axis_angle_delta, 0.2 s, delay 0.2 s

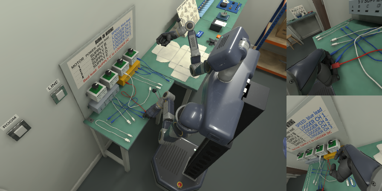R 489 -323 372, 11 87 -48, 93 -26 -26, 6, tips 17 32 106, 18 63 108, 6 43 74, -10 40 66, -21 39 60. L 388 -1 -5, 35 -7 -93, -22 -98 -1, 7, tips 18 -30 106, 18 -61 107, 6 -43 74, -10 -40 66, -22 -39 59. Base. Camera 72 643 1216, 28 -51 -81, -86 -51 2

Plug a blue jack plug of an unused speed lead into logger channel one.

right position: 0.0 0.0 0.0; gripper: 0.7; thumb: 0.0 0.0 0.0; index: 0.0 0.0 0.1; middle: 0.0 0.0 0.0; ring: 0.0 0.0 0.0; little: 0.0 0.0 0.0
left position: 0.0 -0.2 0.0; rotation: 0.53 0.70 0.47 0.2; gripper: 0.0; thumb: 0.1 -1.7 -0.8; index: 0.3 1.6 -1.0; middle: 0.1 0.0 -0.6; ring: 0.0 0.0 -0.5; little: 0.1 -0.1 -0.3
base: 0.0 0.0 0.0
